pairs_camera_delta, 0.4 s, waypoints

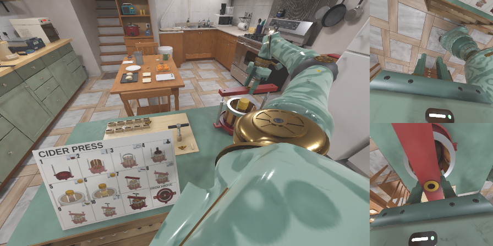R 329 -175 689, -18 76 63, 20 65 -73, 44. L -419 265 67, 0 75 67, 96 -19 21, 26. Base. Head -58 42. Camera 591, 0 -74 -67

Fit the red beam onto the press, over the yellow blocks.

R: position x=+0 y=+3 z=+2 rotation rx=+0.1 ry=+0.1 rz=+0.1 grip=-10 | L: position x=+0 y=+1 z=+0 | base forward=+0 left=+0 turn_left=+0.0
